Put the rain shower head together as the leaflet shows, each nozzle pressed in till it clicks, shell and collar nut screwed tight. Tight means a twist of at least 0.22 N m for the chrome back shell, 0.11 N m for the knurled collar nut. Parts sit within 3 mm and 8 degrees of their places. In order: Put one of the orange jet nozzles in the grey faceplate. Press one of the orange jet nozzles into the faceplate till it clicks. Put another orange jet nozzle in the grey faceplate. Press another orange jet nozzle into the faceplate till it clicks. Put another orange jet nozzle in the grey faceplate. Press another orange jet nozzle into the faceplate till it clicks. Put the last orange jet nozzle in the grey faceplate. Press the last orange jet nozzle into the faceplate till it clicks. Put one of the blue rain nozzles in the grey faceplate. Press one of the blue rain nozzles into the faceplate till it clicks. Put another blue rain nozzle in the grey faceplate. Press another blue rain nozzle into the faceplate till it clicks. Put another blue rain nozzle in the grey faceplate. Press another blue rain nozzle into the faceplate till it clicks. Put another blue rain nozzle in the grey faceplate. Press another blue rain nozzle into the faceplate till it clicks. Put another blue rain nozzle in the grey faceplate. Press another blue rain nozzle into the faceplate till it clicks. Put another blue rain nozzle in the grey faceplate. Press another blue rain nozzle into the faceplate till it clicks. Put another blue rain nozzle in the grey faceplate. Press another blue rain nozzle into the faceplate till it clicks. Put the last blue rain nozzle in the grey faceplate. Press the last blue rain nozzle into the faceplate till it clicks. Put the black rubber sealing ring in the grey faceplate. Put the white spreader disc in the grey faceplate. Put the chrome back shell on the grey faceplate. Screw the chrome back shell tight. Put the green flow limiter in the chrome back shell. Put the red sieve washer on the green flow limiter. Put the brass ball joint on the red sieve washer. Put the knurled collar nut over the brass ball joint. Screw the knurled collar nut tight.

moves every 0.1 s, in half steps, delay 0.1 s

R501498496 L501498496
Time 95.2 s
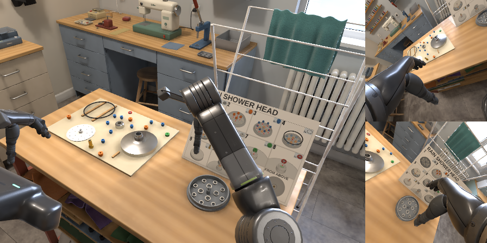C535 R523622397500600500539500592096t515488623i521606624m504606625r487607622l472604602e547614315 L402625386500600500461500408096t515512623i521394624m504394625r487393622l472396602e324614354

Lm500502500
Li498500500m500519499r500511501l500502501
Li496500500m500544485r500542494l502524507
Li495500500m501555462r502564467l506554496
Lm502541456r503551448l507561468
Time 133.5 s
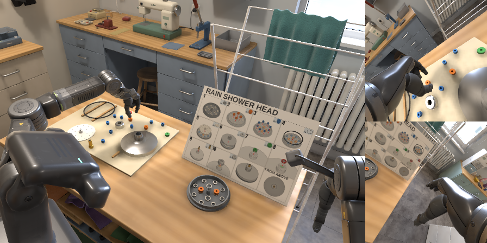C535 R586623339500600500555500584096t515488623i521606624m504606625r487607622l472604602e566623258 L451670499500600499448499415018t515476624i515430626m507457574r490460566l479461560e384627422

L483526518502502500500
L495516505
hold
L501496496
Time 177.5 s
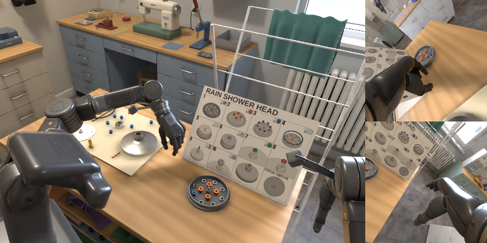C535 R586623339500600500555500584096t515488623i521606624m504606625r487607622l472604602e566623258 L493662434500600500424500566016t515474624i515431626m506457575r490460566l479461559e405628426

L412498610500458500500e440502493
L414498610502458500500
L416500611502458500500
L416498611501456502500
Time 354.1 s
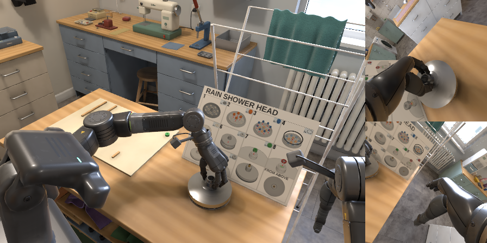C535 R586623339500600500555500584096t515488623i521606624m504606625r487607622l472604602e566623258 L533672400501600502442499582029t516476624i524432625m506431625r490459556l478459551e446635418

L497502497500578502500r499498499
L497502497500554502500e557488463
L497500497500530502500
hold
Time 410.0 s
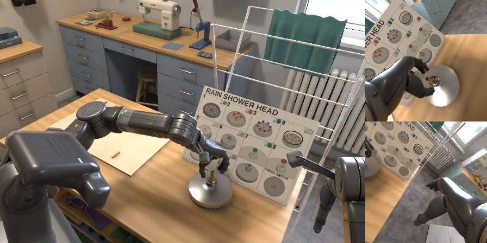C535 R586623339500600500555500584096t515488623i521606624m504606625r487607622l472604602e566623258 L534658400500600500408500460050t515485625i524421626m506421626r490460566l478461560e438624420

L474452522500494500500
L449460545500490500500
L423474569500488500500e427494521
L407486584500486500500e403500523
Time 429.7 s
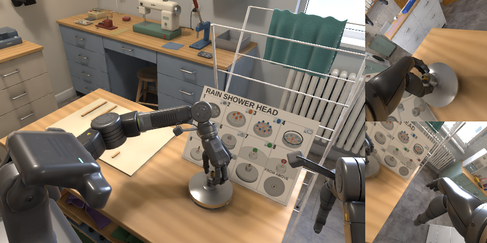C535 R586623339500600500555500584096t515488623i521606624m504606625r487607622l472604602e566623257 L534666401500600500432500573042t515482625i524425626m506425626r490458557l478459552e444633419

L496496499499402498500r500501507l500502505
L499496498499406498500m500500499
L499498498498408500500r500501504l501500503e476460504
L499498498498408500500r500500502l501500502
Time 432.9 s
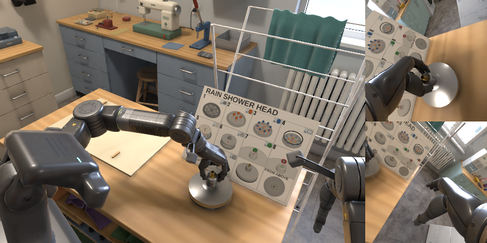C535 R586623339500600500555500584096t515488623i521606624m504606625r487607622l472604602e566623257 L534667401500600500401500510032t515477624i524430626m506430625r490460560l479460554e434627422

L498498501500592498500
L498498500500596500500e548526483
L498498500500598500500r500499498l500499498
L498498500502600499500
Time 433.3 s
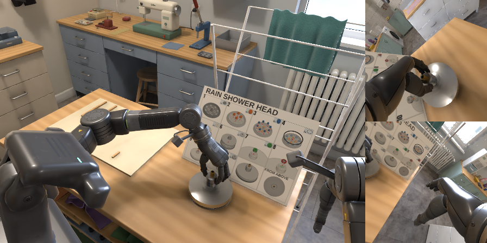C535 R586623339500600500555500584096t515488623i521606624m504606625r487607622l472604602e566623257 L534667401501600500435501576032t515477624i524430626m506430625r490459557l478459551e443633419

L498498500500586498500
L497498497500566500500r499499499
L497498497502540500500
hold
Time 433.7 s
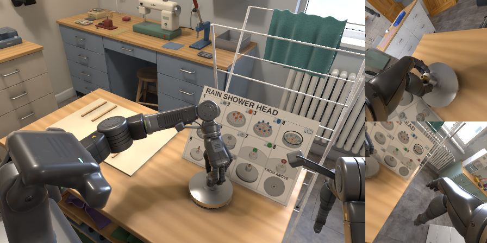C535 R587623339500600500555500584096t515488623i521606624m504606625r487607622l472604602e566623257 L534667400501600499471501596032t515477624i524430626m506430625r490458556l478458551e456634412

hold
Lt501485497i498508498m500506498r500499500
L496498501500498500500t500493499i499504499m500503499
L496498501500494500500t500501500i501500500m500499500r500501500
L496498501500490500500i500499500r500501500
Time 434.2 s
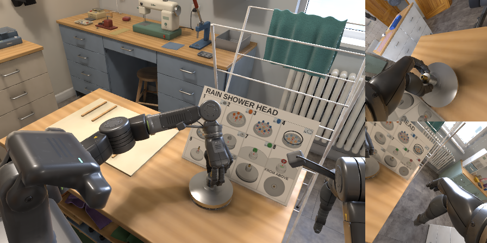C535 R586623339500600500555500584096t515488623i521606624m504606625r487607622l472604602e566623257 L534667400501600500470501595033t515477624i524430626m506430625r490457556l478458551e456634412

L496498501500480500500t500502500i500498500m500498500e483496512
L498498501500466500500t501502500i500498500m500498500
L498498501500436500500t501504500i500496500m500496500
L496500499500410500500t500505500i500494500m500495500r500500503l500501504
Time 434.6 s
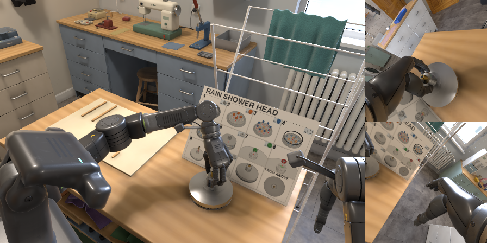C535 R586623339500600500555500584096t515488623i521606624m504606625r487607622l472604602e566622257 L534667401501600500452500588038t515480624i525427626m506427625r490458556l478458551e448634416

L496496499499402498500i499496500r500501503l500501503e423484536
L496494499499402498500t500502500m500498500r500501507l501502506
L496496499498406500500l500500503
L499496498498408500500l500500503
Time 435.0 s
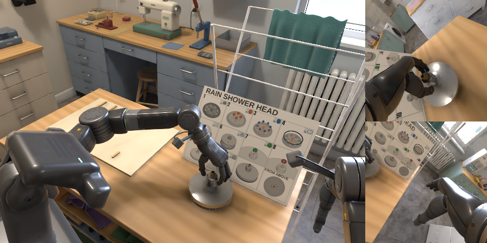C535 R586623339500600500555500584096t515488623i521606624m504606625r487607622l472604602e566623257 L534667401500600500407500536046t515484624i524423626m506423625r490459561l478460556e435629422

L499498498500408500500r500500502l500500502
L499498498500408498500r500500502e517482492
L499498498500406498500r500500502
L498498500498400500500l501500501
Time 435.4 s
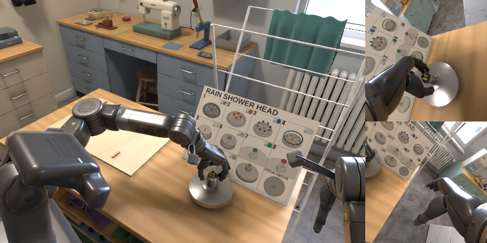C535 R586623339500600500555500584096t515488623i521606624m504606625r487607622l472604602e566623257 L534667401501600500404501472046t515484624i524423626m506423625r490459565l478460558e437624421

L500496500500396500500
L500498500500396502500e577472457
L498498500500394502500l500501501e581468448
L496498499500392502500
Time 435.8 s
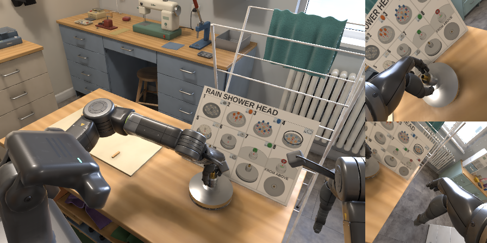C535 R586623339500600500555500584096t515488623i521606624m504606625r487607622l472604602e566623257 L534667401501600500456500410046t515484624i524423626m506423625r490459566l479461559e450618413

L496498499500406502500e573492446
L496498499500444502500
hold
hold
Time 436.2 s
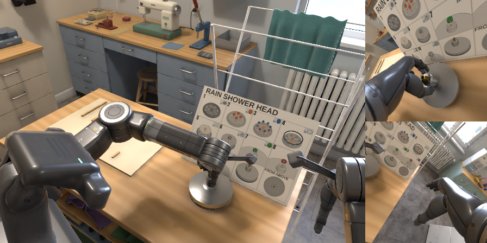C535 R587623339500600500555500584096t515488623i521606624m504606625r487607622l472604602e566622257 L534667401500600500498500400046t515484624i524423626m506423625r490459566l478461560e460617406

hold
L499498498500502500500t500496500i500505500m500504500
L499496498t500495500i500507500m500505500
L499496498500504500500t500495500m500505500
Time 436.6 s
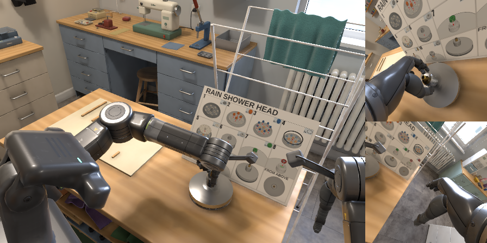C535 R586623339500600500555500584096t515488623i521606624m504606625r487607622l472604602e566622257 L534667401500600500498500400040t515481624i524427626m506426625r490459566l478461560e460617406

L498496500500508500500t500495500i500507499m500505500
L498498500500520500500t500496500i500507499m500505500
L496500499500536500500t500501500i500502500m500505500
L496502499500562500500t500497499i499502499m500501499
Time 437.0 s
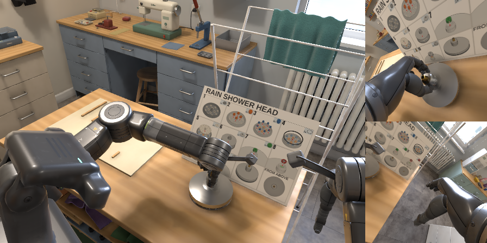C535 R586623339500600500555500584096t515488623i521606624m504606625r487607622l472604602e566622257 L534666400500600500483500401034t515480625i524431626m506430626r490459566l478461560e457617408

L496502499500584500500t500490498i499505499m500502499r500500499l501499498e437508544
L496500501500596498500t501483496i499508498m500504498r500500497
L496498501500598498500l501500497e428514542
L498498501500598500500t501484497i499510498m500505499r500500497l501500497
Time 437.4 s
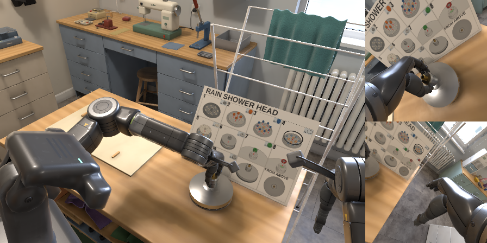C535 R586623339500600500555500584096t515488623i521606624m504606625r487607622l472604602e566623257 L534667400500600501433501426032t515477624i524430626m506431625r490459564l479460558e443619417

L498498501500598500500r500500497
L496498501498596500500l500500498
L496498501498594500500m499506498r500500497l500500498
L498498500499592498500
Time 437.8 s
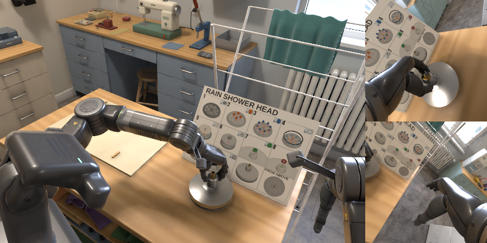C535 R586623339500600500555500584096t515488623i521606624m504606625r487607622l472604602e566623257 L534667400500600501400500494032t515477624i524430626m506431625r490460560l479461555e435626422

L498498501499590498500t501486497r500499497l500499498
L498498501500590500500
L498498500500596500500e552526482
L498498500500598500500r500499498l500499498
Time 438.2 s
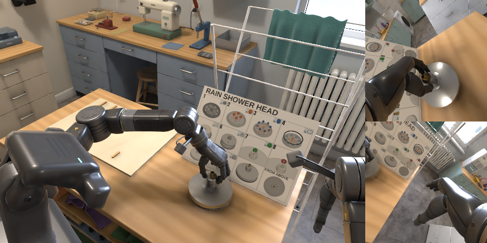C535 R586623339500600500555500584096t515488623i521606624m504606625r487607622l472604602e566623257 L534667401500600500413500549031t515477624i524430626m506431625r490459558l479460553e440633420

L498498500500598500500
L498498500500586498500
L499496498500566498500t500485496r499499499l500499500
L496496499502540500500
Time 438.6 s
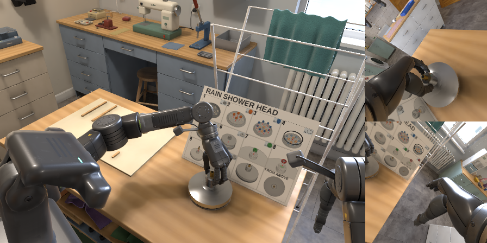C535 R587623339500600500555500584096t515488623i521606624m504606625r487607622l472604602e566623257 L534667400501600499460501591031t516477624i524430626m506432625r490458556l478459551e454634413

L496496499502516500500
Lt500488498i499508498m501503499r500499500
Lt500490498m501502499
Lt501491498i499507498
